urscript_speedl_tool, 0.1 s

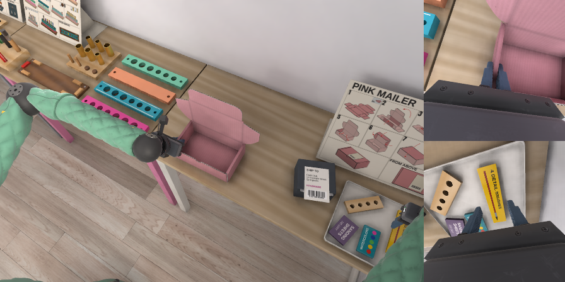R 515 899 212, 1 100 1, 85 0 -52, 56. L -179 907 549, 31 77 56, 87 1 -50, 9. Base. Camera 959, -6 86 51, 100 7 0

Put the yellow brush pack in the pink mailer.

speedl(in_tool([0.010, 0.004, 0.111, 0.00, 0.00, 0.00]), a=5) # right
rq_move(125) # right
speedl(in_tool([0.000, 0.000, 0.000, 0.00, 0.00, 0.00]), a=5) # left
rq_move(240) # left
set_base([0.000, 0.000, 0.00])
